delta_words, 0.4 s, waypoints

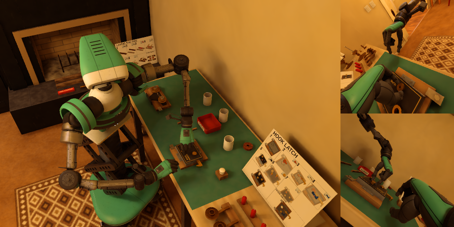R -14 1312 1006, 61 69 39, 57 -73 37, 20, tips 15 22 124, 15 71 125, 6 43 74, -10 40 66, -21 40 59. L 40 1329 1148, 0 100 1, 4 -1 100, 9, tips 15 -31 124, 15 -64 125, 7 -45 63, -10 -43 56, -22 -42 51. Base. Camera 1389, -2 68 74, 100 3 0

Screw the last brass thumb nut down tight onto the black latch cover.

R away 1 close 1t500501500i500500500m500500499r500500500l499500499 L left 2 up 1 away 5 tipaway 2 close 2t500500500i500500500m500500500r500500500l500500500 B500500500
